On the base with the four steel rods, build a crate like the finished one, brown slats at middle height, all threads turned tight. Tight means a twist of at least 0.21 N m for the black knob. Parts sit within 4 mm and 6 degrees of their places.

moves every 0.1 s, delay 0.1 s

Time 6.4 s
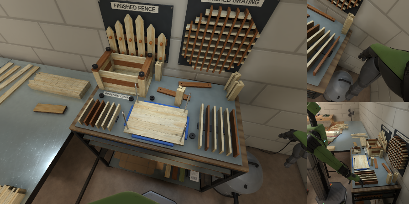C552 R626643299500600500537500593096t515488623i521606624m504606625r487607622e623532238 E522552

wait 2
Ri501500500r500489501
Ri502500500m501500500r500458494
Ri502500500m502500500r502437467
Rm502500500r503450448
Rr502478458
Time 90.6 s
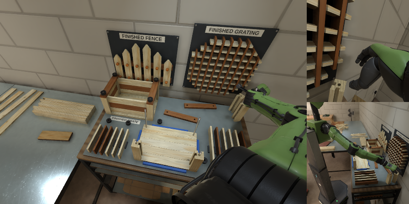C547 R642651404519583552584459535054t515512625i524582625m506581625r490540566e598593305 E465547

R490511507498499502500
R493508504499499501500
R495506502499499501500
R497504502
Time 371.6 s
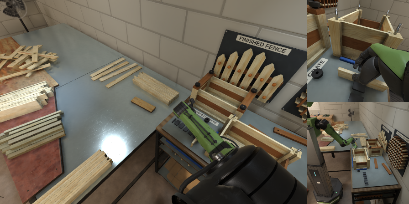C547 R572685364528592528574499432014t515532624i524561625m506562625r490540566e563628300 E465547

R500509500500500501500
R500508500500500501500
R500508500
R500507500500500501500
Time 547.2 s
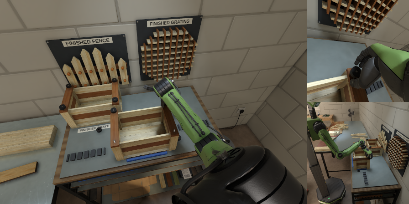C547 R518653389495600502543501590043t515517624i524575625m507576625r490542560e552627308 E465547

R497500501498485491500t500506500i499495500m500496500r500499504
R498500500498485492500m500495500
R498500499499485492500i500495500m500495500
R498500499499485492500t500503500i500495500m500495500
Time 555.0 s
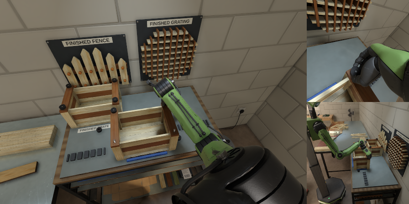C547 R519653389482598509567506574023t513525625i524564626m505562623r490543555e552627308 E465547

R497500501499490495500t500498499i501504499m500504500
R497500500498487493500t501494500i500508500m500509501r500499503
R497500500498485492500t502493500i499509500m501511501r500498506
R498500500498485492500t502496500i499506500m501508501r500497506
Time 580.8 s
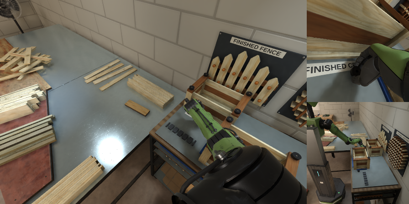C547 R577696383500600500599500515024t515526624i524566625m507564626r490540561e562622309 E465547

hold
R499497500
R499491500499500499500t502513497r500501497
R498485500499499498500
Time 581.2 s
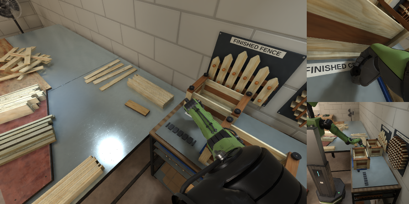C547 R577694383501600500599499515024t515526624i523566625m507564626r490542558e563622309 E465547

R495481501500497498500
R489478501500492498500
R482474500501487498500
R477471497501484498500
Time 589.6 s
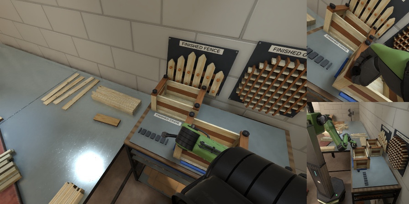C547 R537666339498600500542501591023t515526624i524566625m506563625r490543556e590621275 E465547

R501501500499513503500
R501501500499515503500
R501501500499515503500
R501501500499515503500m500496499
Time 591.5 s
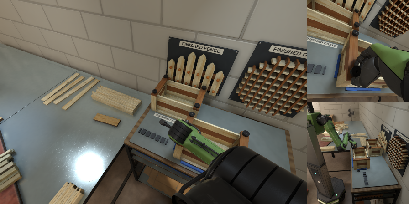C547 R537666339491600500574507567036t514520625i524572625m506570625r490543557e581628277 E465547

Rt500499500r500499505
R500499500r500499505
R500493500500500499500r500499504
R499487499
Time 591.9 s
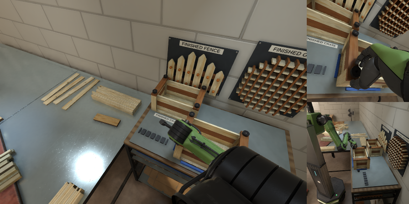C547 R537666339491600500574507567047t515515624i524578625m506578625r490541565e581628277 E465547

R499486494500499499500
R499488488499497499500
R498490480498495499500
R497491474497493500500
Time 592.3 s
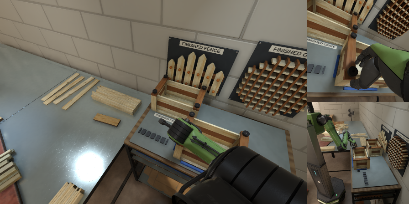C547 R537660336493600499572506569047t515515624i524578625m506578625r490540566e582627276 E465547

R497494475497494500500
R498496481497496500500
R499498490
R499499497499499500500
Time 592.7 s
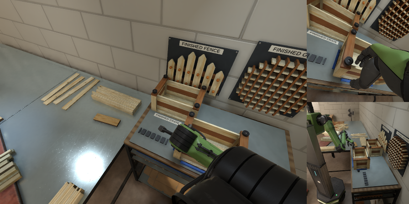C547 R536658327493600495566509574047t515515624i524578625m506578625r490540566e584627273 E465547

hold
hold
Ri500501500
Rt516508501i501511500m501505501r500500501
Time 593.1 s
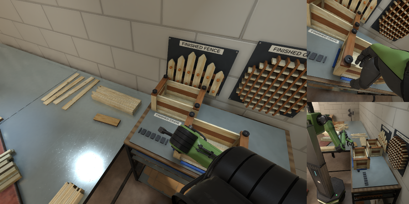C547 R536658326493600494566509575047t515515624i524578625m506578625r490540566e584627272 E465547

Rt541527494i502533495m500521503r500499516
Rt552549478i502550483m500544498r497525548
Rt536564461i502547476m498558484r493577547
Rt501565455i501527482m498547480r493598516
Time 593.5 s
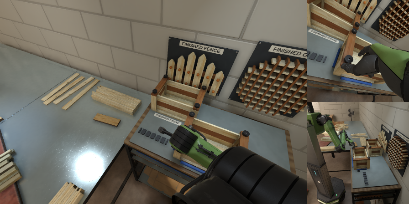C547 R536658326493600494566509575048t571561605i526627611m506622624r487566616e584627272 E465547

Rt485543468i500512491r496574487
Rt489516489i500506494m500511491
R500500500t495501502i501501499m500498502r500510492
Rt496492511i502491508m500451519r501479512
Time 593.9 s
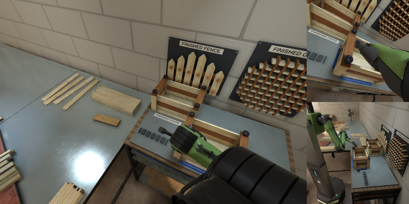C547 R536658326493600494566509575028t560602575i527640601m505648607r483639603e584627273 E465547

Rt488486516i502477518m500403499r505423512
Rt479481515i501473518m501405457r507399473
Rt479484511m502445442r506428444
Rt485493502i500490505r503475446
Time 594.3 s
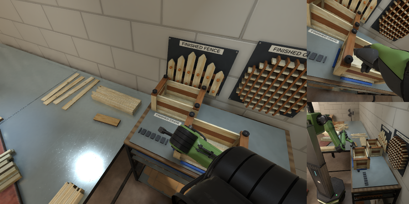C547 R536658326493600494566509575000t539583594i529613620m506541580r490538584e584627272 E465547

Rt494497499
Rt498498500m500500493r500501492
R500501500t500497501
R499505501499502501500t500498501
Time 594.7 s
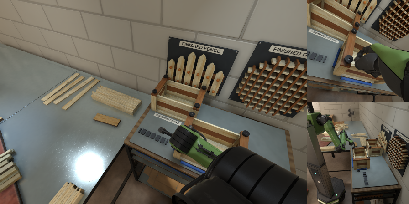C547 R536658326493600494566509575000t533579594i529610622m506540565r490538559e584627272 E465547

R498510501498504501500
R497513500497505501500
R497514497497504501500
R499512490498497502500
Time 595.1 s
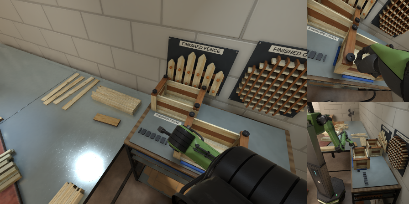C547 R535663326491599491570513570000t533578594i529610622m506540564r490538558e581629271 E465547

R501509484500490502500
R501505488500491502500
hold
R499500500
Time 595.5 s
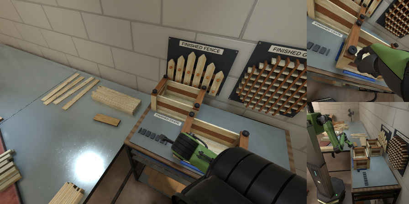C547 R535665322490599489562515577000t533578594i529610622m506540564r490538558e584627266 E465547

hold
hold
hold
R500500511500506499500
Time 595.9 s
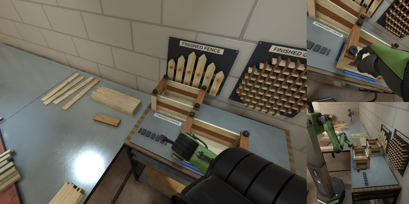C547 R535665322490599489563515577000t533578594i529610622m506540564r490538558e585627266 E465547

R498500522500510498500
R492500522500505499500
R490499515500497501500
R496499501
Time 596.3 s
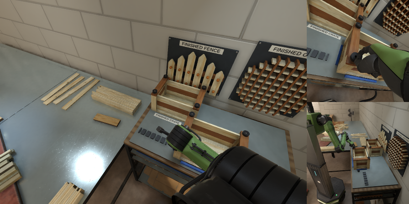C547 R533665329490599490567514573000t533578594i529610622m506540564r490538558e579631271 E465547

R503499488500497501500
R505499482500495501500i500500499
R502500480501491501500i499497501
R498499482501488502500
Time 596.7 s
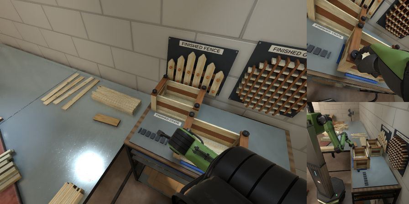C547 R533666324490599489561515578000t533578594i528615619m506540564r490538558e583628267 E465547

R494499485501486502500
R490499492501486502500i502494502
R487500499501488502500i502493503
R487500507
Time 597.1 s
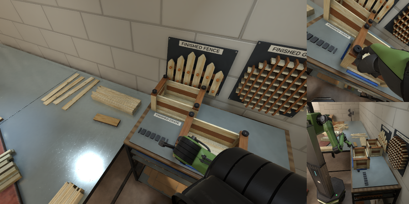C547 R531665320489599489546515587000t533578594i525607622m506540564r490538558e586626263 E465547

R488501513i504499500
R492501517500502500500i504501500
R497500518500506499500i505503499
R503500517499510498500
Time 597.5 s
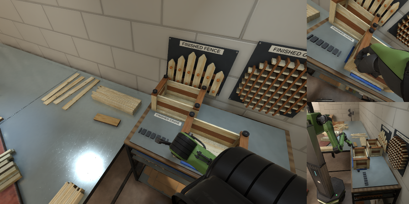C547 R528665326489599489548515586000t533578594i530598625m506540564r490538558e581630267 E465547

R507501515499513498500i502509497
R510501509499514498500i500511497
R513501502499512498500i498511497
R513500494500509499500i497509497
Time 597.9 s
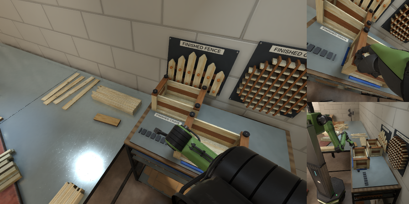C547 R531665329490599489562515577000t533578594i535610621m506540564r490538558e578631270 E465547

R510500487500504499500i496506497
R505499483500498500500i497502499
R502499482500493501500i496501499
R498500484501488502500
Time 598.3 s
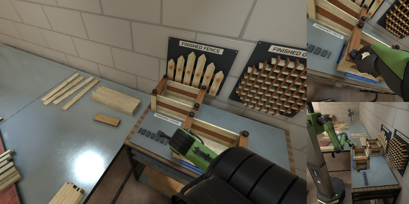C547 R533665325490599490562515577000t533578594i530616619m506540564r490538558e581629269 E465547

R495500487501486502500i498499500
R492500492500487502500
R488500498501489502500i501497501
R487500506501493501500i504497502
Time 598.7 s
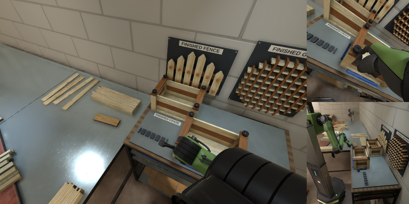C547 R531665320489599488546515587000t533578594i521615618m506540564r490538558e586626263 E465547

R487500514i508494503
R488501519500501500500i510497502
R491502522500506500500i511503500
R499502521499510499500i507506499
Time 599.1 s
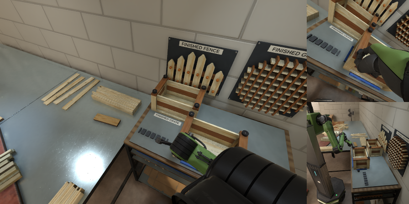C547 R529665326489599489549515586000t533578594i528596625m506540564r490538558e582629267 E465547

R506502517499512498500i504510497
R512502509499513498500i503511496
R513501502499512498500i500511496
R512500493499509498500i498510497
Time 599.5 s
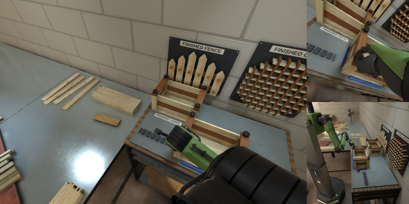C547 R530665329489599490561515578000t533578594i536607622m506540564r490538558e579631270 E465547

R509499488i496506498
R504499484500498500500i496503499
R501500483500492501500i497499500
R498500484501488502500i497499501
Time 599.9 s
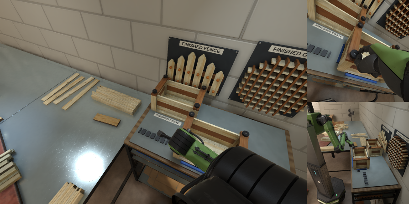C547 R533665324490599489561515578000t533578594i530617618m506540564r490538558e583628267 E465547

R495500487501486502500i499498501
R491500492501487502500i500496502
R488500498501489502500
R486500506501493501500i503493503
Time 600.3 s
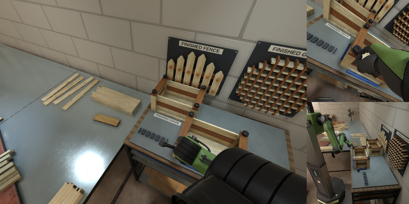C547 R531665320489599489547515587000t533578594i521616618m506540564r490538558e586625263 E465547

R486500514i506493503
R487501519500501500500i509494502
R491501522500505500500i509501500
R499502521499509499500i507508498
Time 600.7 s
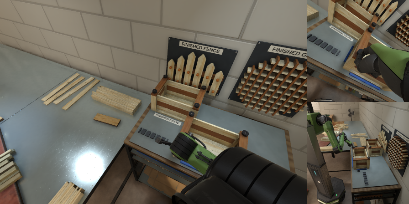C547 R529665325489599489547515587000t533578594i525596625m506540564r490538558e583628266 E465547

R506502517499512498500i506512497
R511502509499513498500i504513496
R513501502499512498500i501511496
R512500494499509498500i498508497
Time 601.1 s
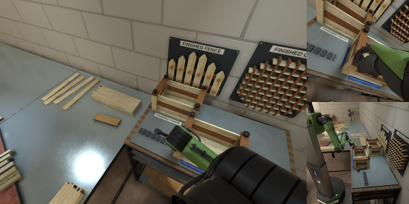C547 R530665329489599490560515578000t533578594i536607622m506540564r490538558e579631270 E465547

R509500488i496505499
R505500485500500500500i497503500
R504500485500497501500
R504499486500497501500i497499501
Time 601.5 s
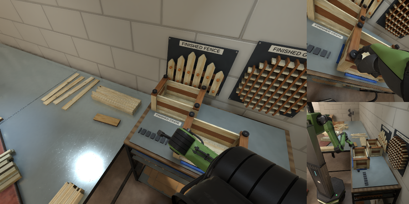C547 R534665324490599490563515576000t533578594i532615619m506540564r490538558e583628267 E465547

R503500489500497500500
R502500494i498497501
R500500498
Ri500497501
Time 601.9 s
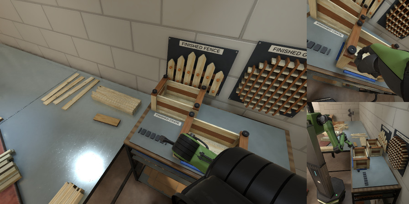C547 R535665321490599489561515578000t533578594i529612621m506540564r490538558e585626265 E465547

Ri500498501
hold
hold
R499500512500506499500
R497501525500511498500
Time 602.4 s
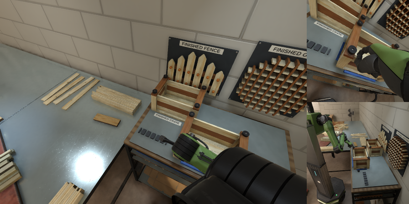C547 R535665321490599489562515577000t533578594i529610622m506540564r490538558e584627267 E465547

R492501527
R489500521500500500500
R489499509501491501500
R490499498501487502500
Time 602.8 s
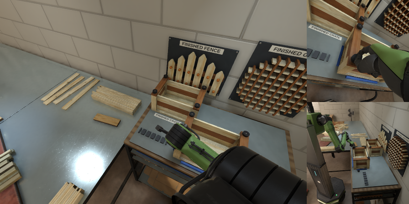C547 R532666331490599490567515573000t533578594i529610622m506540564r490538558e577631272 E465547

R498499494501495501500
R506500495500504500500i500501499
R509500493500506499500i499501499
R508500488i497500500
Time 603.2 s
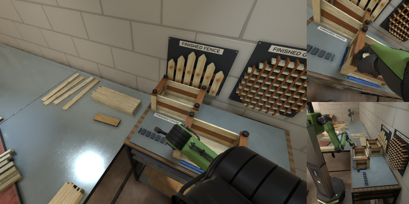C547 R531665330490599490563514576000t533578594i531613620m506540564r490538558e579630271 E465547

R506500483500498500500i498496501
R502499481500493501500
R498499482500488502500i499494502
R494500487501486502500i500496502
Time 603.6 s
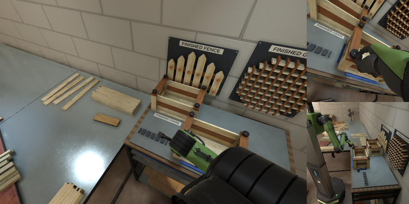C547 R533665323489599489559515579000t533578594i527612620m506540564r490538558e584627265 E465547

R490500493501487502500i502495502
R488500499501489502500i502495502
R487500507501493501500i505498501
R489501513i504501500
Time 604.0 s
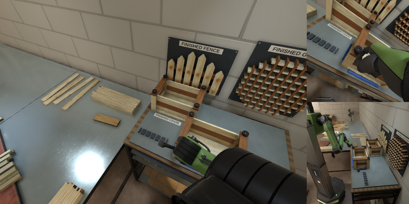C547 R530665321489599489544515588000t533578594i526605623m506540564r490538558e585627264 E465547

R493501516500503499500i503502499
R498500518499507499500i502506498
R503500517499511499500i502508497
R507501514499513498500i501511496
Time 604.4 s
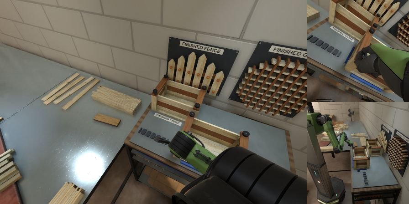C547 R528665327489599489549515586000t533578594i531601624m506540564r490538558e579631269 E465547

R510501509499513498500i500507498
R512500502499512498500i499508498
R512499494500508499500i498504499
R509499488i497502499
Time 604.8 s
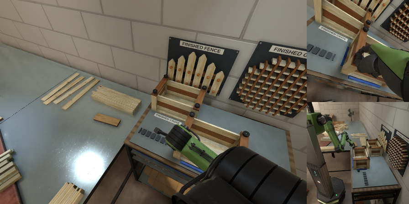C547 R531666329490599489563515576000t533578594i532613620m506540564r490538558e579630270 E465547

R505499484500498500500i496501500
R502500482500493501500i496499501
R498500484500488502500i497498501
R495500487501486502500
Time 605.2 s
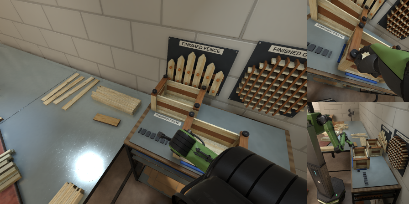C547 R533665323489599489559515580000t533578594i527616619m506540564r490538558e585627265 E465547

R491500493501487502500i500495502
R488499499501489502500i503494502
R486500506501493501500i506493503
R486500513i508495502
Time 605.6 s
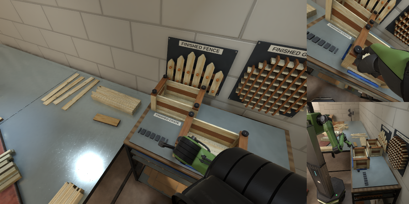C547 R531665320489599489546515587000t533578594i520612620m506540564r490538558e586626263 E465547

R490501518500502500500i508500500
R496501520499506499500i504502499
R502501518499510498500i504509497
R507500515499512498500i502511497
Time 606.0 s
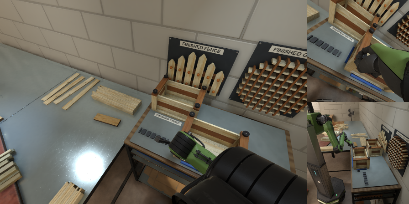C547 R528665327489599489549515586000t533578594i530599624m506540564r490538558e580630268 E465547

R510501509499513498500i501511497
R511500502499512498500i498507498
R511500494500509499500i497504498
R509499489
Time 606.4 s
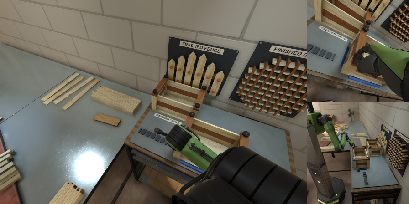C547 R531665329490599489563515576000t533578594i532612620m506540564r490538558e579630270 E465547

R506499486500499500500i497499500
R504500485500497500500i497500500
R503500486500497500500i497497502
R503500488500497500500i499496502
